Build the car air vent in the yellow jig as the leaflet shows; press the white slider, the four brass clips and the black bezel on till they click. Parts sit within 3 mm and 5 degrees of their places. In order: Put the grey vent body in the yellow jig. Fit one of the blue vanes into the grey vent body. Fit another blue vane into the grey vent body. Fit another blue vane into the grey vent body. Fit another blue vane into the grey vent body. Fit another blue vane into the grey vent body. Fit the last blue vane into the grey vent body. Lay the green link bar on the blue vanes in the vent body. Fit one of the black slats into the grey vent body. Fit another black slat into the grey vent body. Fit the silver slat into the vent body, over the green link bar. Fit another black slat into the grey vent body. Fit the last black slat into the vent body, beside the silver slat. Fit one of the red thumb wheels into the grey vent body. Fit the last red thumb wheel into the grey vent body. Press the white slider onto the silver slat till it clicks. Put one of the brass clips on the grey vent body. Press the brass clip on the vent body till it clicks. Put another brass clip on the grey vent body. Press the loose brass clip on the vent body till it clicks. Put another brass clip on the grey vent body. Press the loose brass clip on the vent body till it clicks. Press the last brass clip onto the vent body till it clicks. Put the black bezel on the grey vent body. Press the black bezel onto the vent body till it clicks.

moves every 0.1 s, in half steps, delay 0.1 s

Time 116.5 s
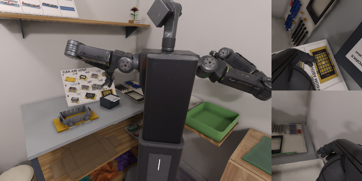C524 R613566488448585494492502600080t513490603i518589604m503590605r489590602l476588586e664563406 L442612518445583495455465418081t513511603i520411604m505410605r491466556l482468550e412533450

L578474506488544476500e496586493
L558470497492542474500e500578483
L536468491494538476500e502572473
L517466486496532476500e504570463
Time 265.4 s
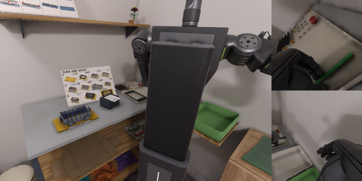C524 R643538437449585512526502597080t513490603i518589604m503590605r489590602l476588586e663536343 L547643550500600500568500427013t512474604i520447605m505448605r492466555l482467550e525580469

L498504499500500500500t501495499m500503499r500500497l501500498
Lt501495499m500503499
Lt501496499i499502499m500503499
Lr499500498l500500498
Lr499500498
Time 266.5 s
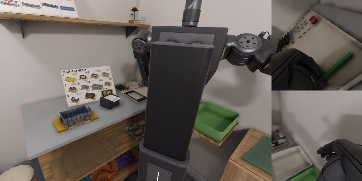C524 R643538437449585512526502597080t513490603i518589604m503590605r489590602l476588586e663535343 L547643550500600500568500427005t513468603i519450604m506451604r492465549l482466545e525580469

L498464499r500500501l500500501
L498452499t500502501i500500501r500501502l500500502
L498454499i500501500r500501502
L498468499t500500501i501501500m500502500r500501505l500501505
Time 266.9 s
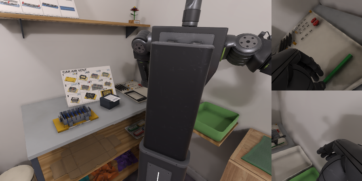C524 R643538437449585512526502597080t513490603i518589604m503590605r489590602l476588586e663536343 L547639550500600500568500427008t513471604i519449605m506451605r492465550l482466546e524581468

Lt500497500i501505500m500505500
L498494499t500496500
Lt500495500i500505500m500505500
Li499506500r500500501
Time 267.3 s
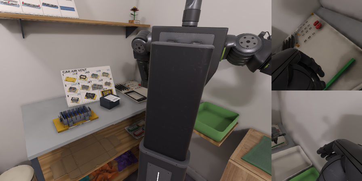C524 R643538437449585512526502597080t513490603i518589604m503590605r489590602l476588586e663536343 L547635550500600500568500427002t513469604i520453606m506455605r492466555l482467550e524581468

Lt500503500i500497500m500495500
hold
L496498498t500503500i500496499m500495500
L496496498t500505500i500494500m500494500
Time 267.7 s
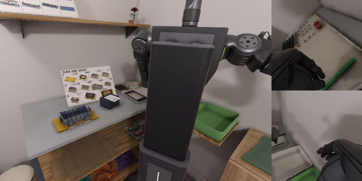C524 R643538437449585512526502597080t513490603i518589604m503590605r489590602l476588586e663536343 L547635550500600500568500427004t513469604i520453605m506453605r492466556l482467551e524581468

hold
hold
hold
hold
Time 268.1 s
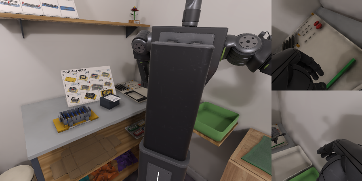C524 R643538437449585512526502597080t513490603i518589604m503590605r489590602l476588586e663536343 L547634550500600500568500427013t513473604i520448605m506448605r492466556l482467551e524581468

hold
L498512499500492500500
L498526499500484500500
L497536501501480498500
L497536501501484498500
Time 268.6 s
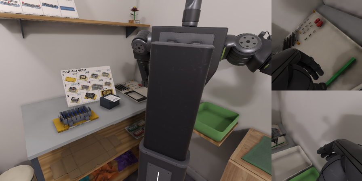C524 R643538437449585512526502597080t513490603i518589604m503590605r489590602l476588586e663536343 L547638550500600500573500432013t513473604i520448605m506448605r492466556l482467551e526580469

L496532498
L498526499500496500500
L497516496
L498508499
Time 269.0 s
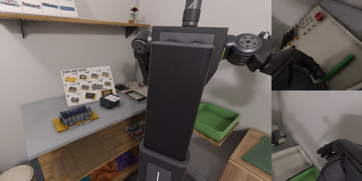C524 R643538437449585512526502597080t513490603i518589604m503590605r489590602l476588586e663536343 L547643550500600500576500435013t513473604i520448605m506448605r492466556l482467551e528578471

hold
hold
hold
Lt500498500i500503500m500502500
Lt500496500i500505500m500505500
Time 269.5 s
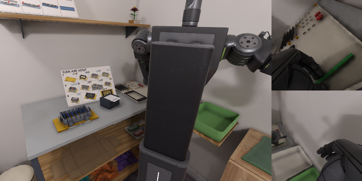C524 R643538437449585512526502597080t513490603i518589604m503590605r489590602l476588586e663535343 L547643550500600500576500435013t513474604i520448605m506448605r492466556l482467551e528578471

Li500505500
Lt500496500i500506500m500505500
Lt500496500i500506500m500505500
Lt500496500i500506499m500505500
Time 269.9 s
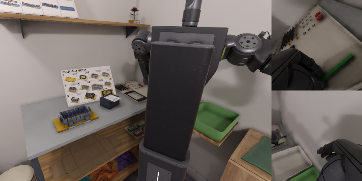C524 R643538437449585512526502597080t513490603i518589604m503590605r489590602l476588586e663535343 L547643550500600500576500435005t513470604i520453606m506453605r492466556l482467551e528578471

Lt500498499i499503499m500501499
Lt501493497i499504498m499502498r500500498l501500498
hold
L497492496t501493498m499503499r500500497
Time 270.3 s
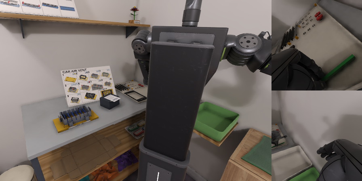C524 R643538437449585512526502597080t513490603i518589604m503590605r489590602l476588586e663535343 L547643550500600500576500435003t513469604i520455606m505454605r492466555l482467550e528578471

L497474496t500497499i499503499m500502499l500500498
L498458499
L498450499r500499499
L496460498e507504490
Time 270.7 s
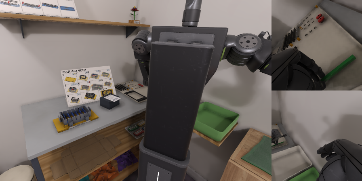C524 R643538437449585512526502597080t513490603i518589604m503590605r489590602l476588586e663536343 L547639550500600500576500435003t512470604i520455606m505454605r492466553l482467547e527579470

L496476498
hold
L498496499
hold
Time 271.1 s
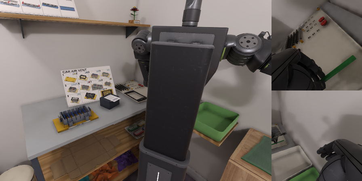C524 R643538437449585512526502597080t513490603i518589604m503590605r489590602l476588586e663535343 L547635550500600500576500435003t512470604i520455606m505454605r492465552l482467547e528580468

hold
L484494483501508498500
L466488465504518497500e464540442
L445480441506528496500e434556409
L427472423509536496500
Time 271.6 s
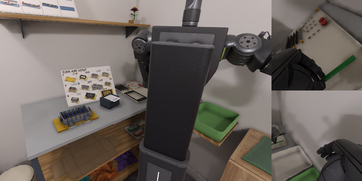C524 R643538437449585512526502597080t513490603i518589604m503590605r489590602l476588586e663536343 L545634548501600501573500432003t512470604i520455606m505454605r492465552l482467547e525583465

L416468413512542495500
L414468408510546494500
L414466408510546494500
L415466406510546494500
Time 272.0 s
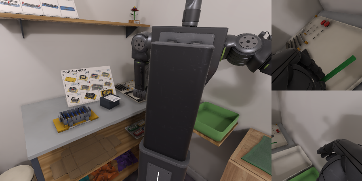C524 R643537437449585512526502597080t513490603i518589604m503590605r489590602l476588586e663535343 L533629535505600506556502418003t512470604i520455606m505454605r492465552l482467547e508591445

L414466408512546495500e354478394
L415466406512548495500
L415466406510548494500
L415466406510546494500
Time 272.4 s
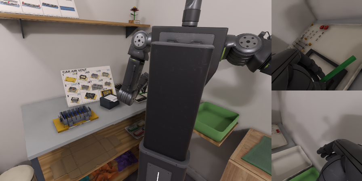C524 R643538437449585512526502597080t513490603i518589604m503590605r489590602l476588586e663535343 L519623520510599511533507406003t512470604i520455606m505454605r492465552l482467547e485589427

L416466409510546494500
L415468411510546494500
L413472414510548494500
L409478419510544494500t501495499m500502500
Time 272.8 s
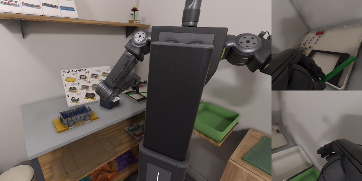C524 R643537437449585512526502597080t513490603i518589604m503590605r489590602l476588586e663535343 L505618504516598513507512401003t512470604i520455606m505454605r492465552l482467547e461573411

L403482420
L397486424505508498500e491410406
L391494428503486504500e559470373
L385500429504472506500e601506365
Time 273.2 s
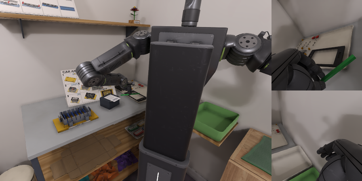C524 R643537437449585512526502597080t513490603i518589604m503590605r489590602l476588586e663535343 L489615491521597514489516402003t512470604i520455606m506454606r492465552l482467547e446549400

L381506429503464508500e606512385
L377512432500462509500e597512412
L375516437500460509500e581510436
L376518440500460509500e566508453
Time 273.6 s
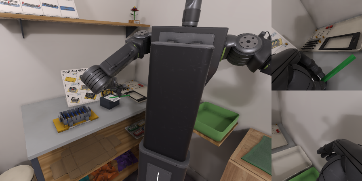C524 R643537437449585512526502597080t513490603i518589604m503590605r489590602l476588586e663535343 L469615480515597518505518402003t512470604i520455606m506454606r492465552l482467547e461550380

L376518440500460509500e553506466
L374516439499460511500e539502475
L374516439499460511500e529502483
L374516439499460511500e521504490
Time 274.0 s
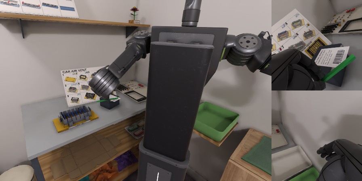C524 R643537437449585512526502597080t513490603i518589604m503590605r489590602l476588586e663535343 L448617470506598521526519405003t512470604i520455606m506454606r492465552l482467547e470550373

L376516440500460509500e515510496
L376516440500460509500
L376516440502460510500
L377518441500460509500
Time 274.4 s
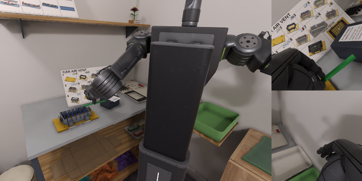C524 R643537437449585512526502597080t513490603i518589604m503590605r489590602l476588586e663535343 L427620460496598521546520414003t512470604i520455606m506454606r492465552l482467547e472550372

L385518445500464509500
L400522450500470509500
L421528461499480506500
L444530470
